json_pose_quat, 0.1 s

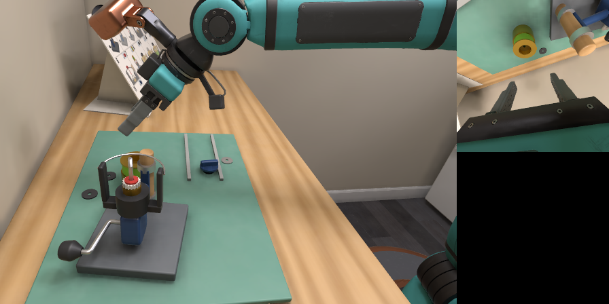R 748 -418 160, 53 -32 -79, 52 85 0, 69. Base. Camera 881 82 408, -49 -70 -52, -85 51 11
{"arm": {"position": [0.748, -0.418, 0.160], "rotation": [0.314, 0.255, 0.910, -0.087], "gripper": 0.069}, "base": [0.000, 0.000, 0.000]}

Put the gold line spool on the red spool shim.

{"arm": {"position": [0.747, -0.424, 0.112], "rotation": [0.316, 0.258, 0.909, -0.090]}}
